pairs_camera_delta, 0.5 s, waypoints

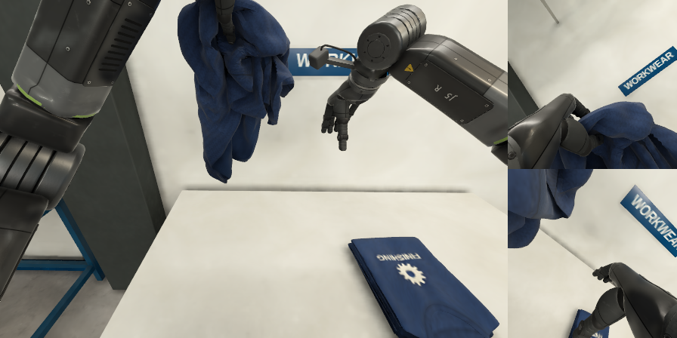R 193 -79 505, 0 88 48, 0 -48 88, 96, tips 15 -12 123, 21 106 124, 4 106 125, -13 107 122, -28 104 102. L -41 -259 377, 8 27 96, -8 96 -26, 10, tips 17 -26 125, 22 -51 126, 7 -50 127, -13 -49 122, -27 -49 110. Base. Head 0 29. Camera 709, 0 -88 -48

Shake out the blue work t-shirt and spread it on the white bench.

R: position x=+0 y=+0 z=+0 rotation rx=+0.0 ry=+0.0 rz=+0.0 | L: position x=+0 y=+0 z=+0 rotation rx=+0.1 ry=+0.0 rz=+0.0 grip=-9 thumb thumb_x=+2 thumb_y=-36 thumb_z=-14 index index_x=-3 index_y=+19 index_z=-9 middle middle_x=-2 middle_y=+11 middle_z=-6 ring ring_x=+2 ring_y=+5 ring_z=-3 little little_x=+0 little_y=+0 little_z=+0 | base forward=+0 left=+0 turn_left=+0.0
